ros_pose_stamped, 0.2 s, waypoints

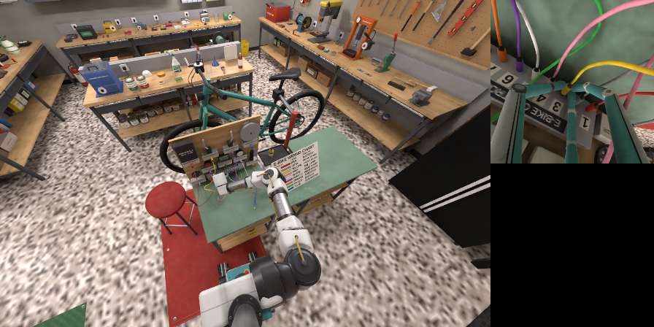R 723 -23 41, 54 1 -84, -12 99 -6, 5, tips 0 -19 198, 3 0 199, -5 1 200. Base. Camera 13 -28 1166, 57 -17 -80, -30 -95 -1
pose: {position: {x: 0.7229, y: -0.0232, z: 0.0413}, orientation: {x: -0.064, y: 0.958, z: -0.013, w: 0.280}}
gripper: {position: 0.0052}
thumb: {thumb_x: 0.0000, thumb_y: -0.0194, thumb_z: 0.1981}
index: {index_x: 0.0027, index_y: 0.0004, index_z: 0.1995}
middle: {middle_x: -0.0047, middle_y: 0.0012, middle_z: 0.1999}
base: {forward: 0.0000, left: 0.0000, turn_left: 0.000}

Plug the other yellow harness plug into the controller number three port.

pose: {position: {x: 0.7292, y: -0.0231, z: 0.0413}, orientation: {x: -0.064, y: 0.958, z: -0.013, w: 0.281}}
gripper: {position: 0.0203}
thumb: {thumb_x: 0.0000, thumb_y: -0.0047, thumb_z: 0.1940}
index: {index_x: -0.0202, index_y: -0.0116, index_z: 0.1884}
middle: {middle_x: 0.0192, middle_y: -0.0108, middle_z: 0.1879}
